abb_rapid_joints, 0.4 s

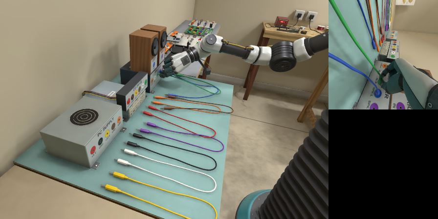R joints 32 35 66 70 -44 -109, 657 -477 56, 75 -35 -56, 46 88 7, 0, tips 9 40 123, 19 55 125, 6 45 63, -10 43 56, -21 42 51. Torso joints 338. Base. Camera 776 351 464, -13 -80 -59, -99 12 6
MoveAbsJ [32.4,34.6,66.0,70.1,-44.2,-108.7], vmax, fine, tool0;
g_MoveTo 0.0;
Set_thumb [8.7,39.6,122.5];
Set_index [19.3,55.2,124.8];
Set_middle [6.5,45.0,62.9];
Set_ring [-9.8,43.2,56.2];
Set_little [-21.4,41.6,50.9];
Set_torso [338.3];
Set_base [0.0,0.0,0.0];

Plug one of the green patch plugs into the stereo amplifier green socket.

MoveAbsJ [33.6,34.3,64.6,70.2,-44.5,-109.6], vmax, fine, tool0;
Set_thumb [21.4,61.6,113.8];
Set_index [20.5,33.2,114.2];
Set_ring [-10.0,43.4,56.1];
Set_little [-21.1,40.9,51.3];
Set_base [0.1,0.0,0.0];
